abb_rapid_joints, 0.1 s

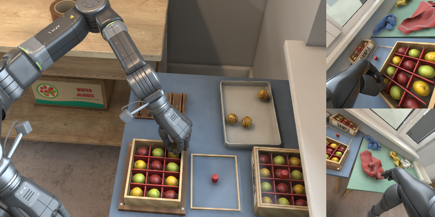R joints 127 29 -65 127 -95 115 -82, 429 -75 187, 0 0 -100, 100 -9 0, 96, tips 15 -12 123, 21 106 124, 4 106 125, -13 107 122, -28 104 102. L joints -40 114 61 112 80 -54 37, 574 284 49, 0 0 -100, -97 23 0, 0, tips 15 -39 123, 16 -54 124, 6 -43 74, -10 -40 66, -22 -39 59. Torso joints 86. Camera 801 -382 1034, -24 61 -76, 93 36 0
T_ROB_R: MoveAbsJ [126.6,28.7,-65.4,126.8,-95.4,114.8,-82.5], vmax, fine, tool0;
T_ROB_R: g_MoveTo 96.0;
T_ROB_R: Set_thumb [15.0,-12.0,123.1];
T_ROB_R: Set_index [21.1,105.6,124.2];
T_ROB_R: Set_middle [4.0,106.3,125.3];
T_ROB_R: Set_ring [-12.5,106.7,121.6];
T_ROB_R: Set_little [-28.1,104.4,102.2];
T_ROB_L: MoveAbsJ [-39.7,114.5,61.4,112.2,79.8,-54.0,37.3], vmax, fine, tool0;
T_ROB_L: g_MoveTo 0.0;
T_ROB_L: Set_thumb [15.1,-38.8,123.5];
T_ROB_L: Set_index [16.4,-54.3,124.4];
T_ROB_L: Set_middle [6.3,-43.4,74.3];
T_ROB_L: Set_ring [-10.2,-40.1,65.9];
T_ROB_L: Set_little [-21.7,-39.1,59.3];
Set_torso [85.9];

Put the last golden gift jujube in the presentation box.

T_ROB_L: MoveAbsJ [-38.7,114.7,60.4,112.1,80.3,-53.7,37.3], vmax, fine, tool0;
T_ROB_L: Set_thumb [15.9,-43.5,122.0];
T_ROB_L: Set_index [17.2,-49.6,123.0];
T_ROB_L: Set_middle [6.3,-43.4,71.4];
T_ROB_L: Set_ring [-10.2,-40.1,63.1];
T_ROB_L: Set_little [-20.5,-39.1,56.8];
